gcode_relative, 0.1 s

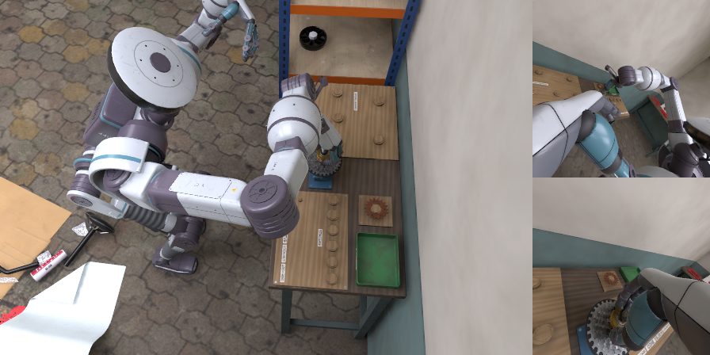R 640 31 952, 1 0 -100, 71 -70 0, 39, tips 21 25 154, 34 83 155, 10 86 155. L 296 269 1151, -40 -86 -32, -92 35 20, 119, tips 21 14 152, 30 -130 154, 6 -130 154. Base. Camera 604 -827 2341, -9 47 -88, 99 14 -2

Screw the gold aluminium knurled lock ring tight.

T1 G91 G1 X0.2 Y-0.2 Z0.3 A-0.3 B0.2 C2.7 S40.5
T1 M100 (thumb) -0.1 -1.1 0.1
T1 M100 (index) 0.2 1.0 0.1
T1 M100 (middle) 0.0 0.9 -0.1
